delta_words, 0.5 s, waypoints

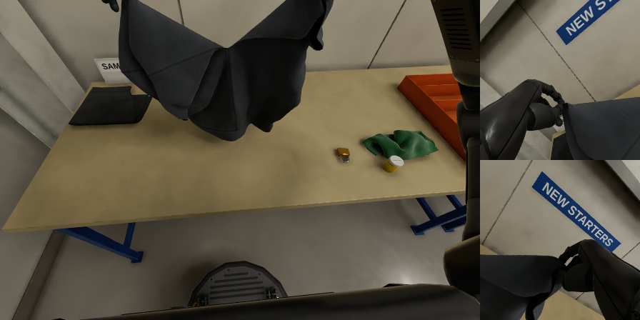R 163 115 473, -5 85 52, -8 -52 85, 0, tips 22 54 120, 21 70 125, 3 50 125, -13 56 121, -27 59 110. L -216 117 438, -5 85 52, 9 52 -85, 0, tips 17 -63 117, 22 -74 125, 5 -39 121, -12 -56 122, -28 -59 109. Base. Head -5 52. Camera 587, 0 81 59, 100 0 0

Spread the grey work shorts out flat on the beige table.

R right 23 down 2 near 74 tipnear 5 open 1t498520487i500485496m502492495r500500500l500500500 L right 22 down 2 near 74 tipnear 5t503487491i498515496m501501499r500499500l500501500 B500500500 E505496
